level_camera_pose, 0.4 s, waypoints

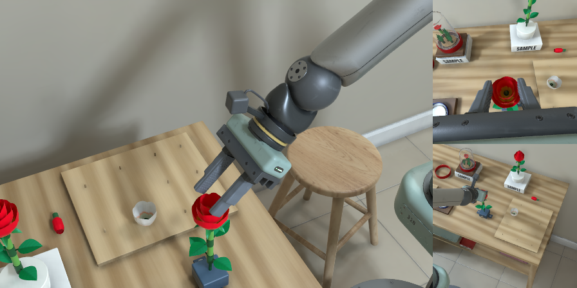R -1 626 535, -63 71 -33, -46 0 89, 41. Base. Camera 849, 1 69 72, 100 -1 0
R500656384437571467454500589041 B500500500

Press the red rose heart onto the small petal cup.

R500651390437570467453500588041 B500501500
